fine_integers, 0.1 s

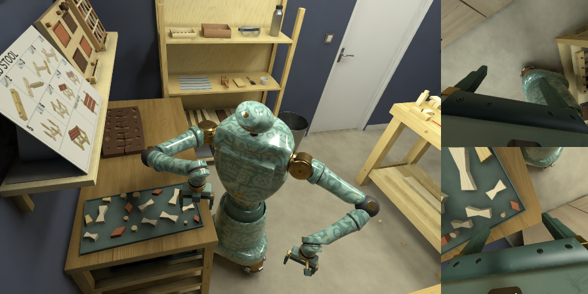R 459 -104 989, 1 -1 -100, -43 90 -1, 110. L 348 384 702, 0 0 -100, 0 -100 0, 110. Base. Camera 1039 207 1869, -71 -28 -64, -43 90 8
45881,-10446,98915,-6984,30553,-156,11000,34781,38358,70240,-31414,-16,-3,11000,0,0,0

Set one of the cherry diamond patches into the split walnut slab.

45937,-10433,98390,-6991,30558,-153,11000,34787,38351,70146,-31415,-15,9,11000,19,-1,5
